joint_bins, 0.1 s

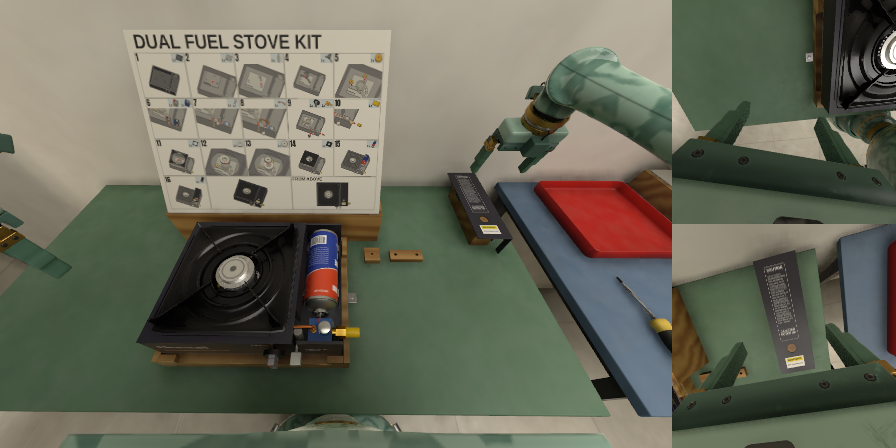R joints 94 49 -80 68 112 -100 50, 623 -393 199, 21 0 -98, 0 -100 0, 106. L joints 136 94 -112 124 145 -131 60, 334 430 256, 0 0 -100, -35 -94 0, 87. Torso joints 314. Base. Head 0 50. Camera 153 -1 546, 64 0 -77, 0 -100 0

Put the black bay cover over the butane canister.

128 128 128 127 128 128 127 246 128 128 128 128 128 128 128 202 128 128 128 128 128 128
